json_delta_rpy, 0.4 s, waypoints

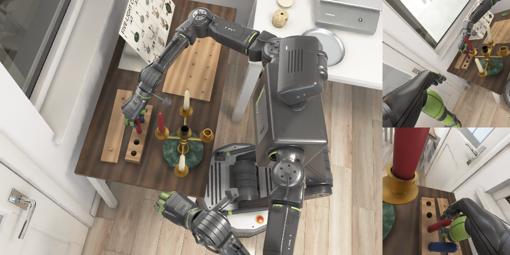R 538 -76 127, 1 0 -100, 70 72 1, 13, tips 15 32 125, 24 61 126, 6 60 126, -10 40 66, -22 39 60. L 361 324 399, 0 0 -100, -77 64 0, 96, tips 15 12 123, 21 -106 124, 4 -106 125, -13 -107 122, -28 -104 102. Base. Camera 382 533 1448, -4 -41 -91, -100 -1 5

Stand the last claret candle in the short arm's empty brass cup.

{"right": {"position": {"x": -0.5, "y": -0.4, "z": 20.7}, "grip": 0.00, "thumb": {"thumb_x": 2.0, "thumb_y": 12.0, "thumb_z": -4.0}, "index": {"index_x": -1.0, "index_y": -6.0, "index_z": -2.0}, "middle": {"middle_x": 0.0, "middle_y": -4.0, "middle_z": -3.0}, "ring": {"ring_x": 0.0, "ring_y": 0.0, "ring_z": -4.8}, "little": {"little_x": 1.1, "little_y": 1.0, "little_z": -4.8}}, "left": {"position": {"x": 0.1, "y": 0.1, "z": -0.1}}}
